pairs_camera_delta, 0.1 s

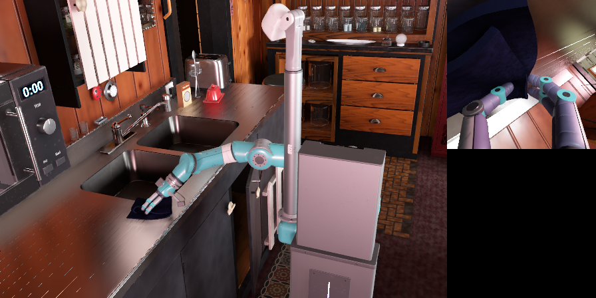R -275 217 1624, -69 72 3, -11 -7 -99, 18, tips 0 -18 121, 10 15 123, -10 15 123. Camera 1839, -7 -89 -45

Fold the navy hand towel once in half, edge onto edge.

position x=+0 y=+9 z=-18 rotation rx=-2.2 ry=-2.7 rz=-0.8 grip=+15 thumb thumb_x=+0 thumb_y=-12 thumb_z=+0 index index_x=+0 index_y=+6 index_z=+0 middle middle_x=+0 middle_y=+6 middle_z=+0
